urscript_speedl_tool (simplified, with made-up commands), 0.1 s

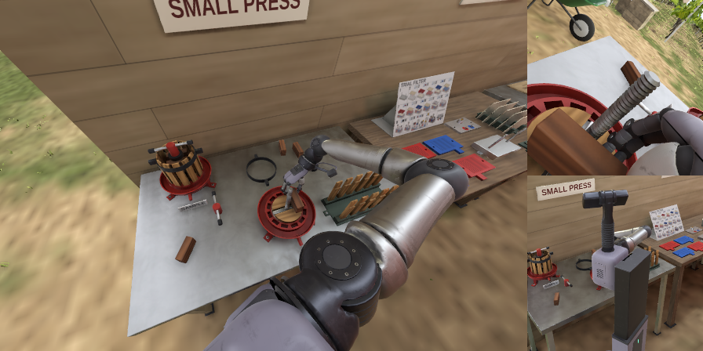R 109 564 357, 5 98 -17, -94 -1 -33, 23, tips 13 21 104, 20 56 105, 5 56 105, -8 36 47. Base. Head -40 52. Camera 711, 0 79 61, 100 0 0

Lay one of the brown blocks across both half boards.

speedl(in_tool([-0.005, 0.011, 0.023, 0.03, 0.05, -0.04]), a=5)
rq_move(229)
set_thumb([0.000, 0.000, 0.000])
set_index([0.000, 0.000, 0.000])
set_middle([0.000, 0.000, 0.000])
set_ring([0.000, 0.000, 0.000])
set_base([0.000, 0.000, 0.00])
set_head([0.00, 0.00])
